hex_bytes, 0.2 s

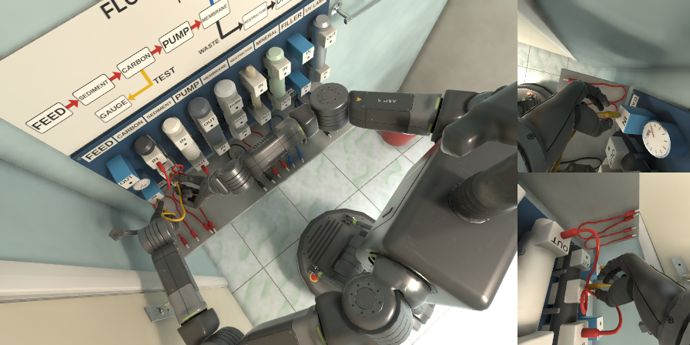R -326 752 274, -96 1 27, -11 91 -39, 17, tips 15 32 125, 24 64 126, 7 63 126, -10 40 66, -21 39 58. L -403 828 219, -22 46 86, 24 -83 51, 23, tips 15 -28 124, 24 -66 125, 6 -66 125, -10 -41 65, -21 -39 60. Base. Camera 972, -10 92 37, 99 11 0

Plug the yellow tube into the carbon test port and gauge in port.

7D98087E380E909923EB78027FE7FE8067D67FF8007DF8008008008008008008007C67F27D175F974593D6B7FF7B57FD80282D80080082B7FC8008008008028007F1801801803
